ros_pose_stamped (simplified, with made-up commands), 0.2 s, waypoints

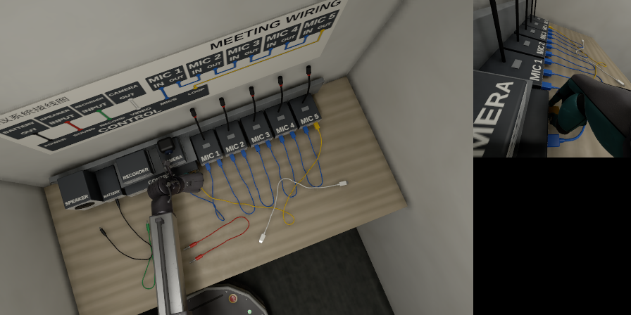R 800 -284 31, 32 -5 -95, -40 -91 -8, 0, tips 4 38 119, 18 59 122, 7 32 76, -8 29 71, -16 29 62. Base. Camera 560 -367 1404, 17 -7 -98, -42 -91 0
pose: {position: {x: 0.7999, y: -0.2840, z: 0.0311}, orientation: {x: -0.964, y: 0.209, z: -0.162, w: 0.007}}
gripper: {position: 0.0000}
thumb: {thumb_x: 0.0035, thumb_y: 0.0377, thumb_z: 0.1191}
index: {index_x: 0.0176, index_y: 0.0589, index_z: 0.1218}
middle: {middle_x: 0.0072, middle_y: 0.0322, middle_z: 0.0759}
ring: {ring_x: -0.0078, ring_y: 0.0287, ring_z: 0.0708}
little: {little_x: -0.0160, little_y: 0.0289, little_z: 0.0622}
base: {forward: 0.0000, left: 0.0000, turn_left: 0.000}

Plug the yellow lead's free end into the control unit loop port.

pose: {position: {x: 0.8042, y: -0.2838, z: 0.0281}, orientation: {x: -0.965, y: 0.206, z: -0.163, w: 0.008}}
thumb: {thumb_x: 0.0193, thumb_y: 0.0632, thumb_z: 0.1074}
index: {index_x: 0.0212, index_y: 0.0305, index_z: 0.1098}
middle: {middle_x: 0.0073, middle_y: 0.0319, middle_z: 0.0765}
ring: {ring_x: -0.0080, ring_y: 0.0287, ring_z: 0.0690}
little: {little_x: -0.0153, little_y: 0.0290, little_z: 0.0636}
base: {forward: -0.0001, left: 0.0006, turn_left: 0.000}
